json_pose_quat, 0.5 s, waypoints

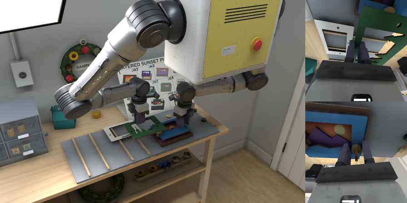R 243 -76 60, -1 0 -100, 24 -97 0, 32. L 308 129 108, 0 0 -100, -100 2 0, 13. Base. Camera -609 592 814, 74 -43 -51, -50 -87 1
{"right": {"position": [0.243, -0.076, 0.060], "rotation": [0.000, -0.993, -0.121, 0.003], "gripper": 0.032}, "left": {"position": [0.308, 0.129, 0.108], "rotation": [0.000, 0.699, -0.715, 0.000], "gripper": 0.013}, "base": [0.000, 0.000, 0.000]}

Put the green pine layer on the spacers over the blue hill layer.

{"right": {"position": [0.243, -0.077, 0.076], "rotation": [0.002, -0.993, -0.119, 0.001], "gripper": 0.036}, "left": {"position": [0.307, 0.114, 0.108], "gripper": 0.000}}
